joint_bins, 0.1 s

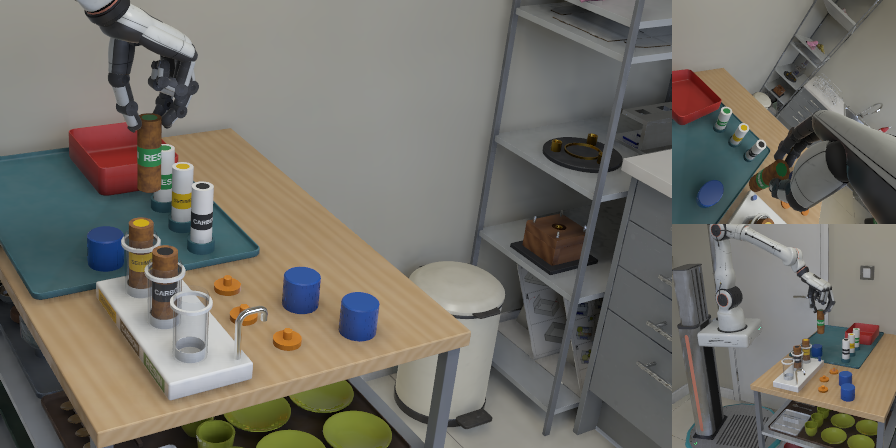R joints 14 -6 120 -1 34 -23, 575 -92 287, -1 -2 -100, 99 -11 -1, 29, tips 21 41 176, 34 90 178, 9 91 177, -14 61 80, -31 59 72. Torso joints 556. Base. Camera -385 -1318 915, 67 58 -46, 68 -73 8

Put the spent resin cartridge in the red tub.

118 133 125 122 126 139 25 128 128 128 128 128 128 128 128 128 128 128 128 128 128 128 128 128 128 128
